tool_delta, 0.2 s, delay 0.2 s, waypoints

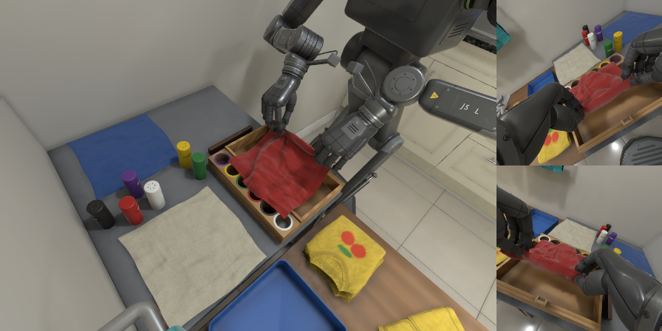R 135 477 517, 16 94 -31, -76 -8 -64, 0, tips 14 50 121, 23 57 125, 4 58 125, -13 52 122, -28 54 109. L 225 464 414, -5 98 18, 81 -7 59, 0, tips 15 -47 121, 17 -59 126, 4 -54 124, -12 -51 122, -28 -53 109. Base. Camera 608, 6 78 62, 100 -8 0

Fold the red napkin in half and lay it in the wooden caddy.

R501478492500500500500t504520488i497483492m501491496r500500500l500500500 L501523496500500500501t504479489i503520492m501505498r500499500l500500500 B500500500
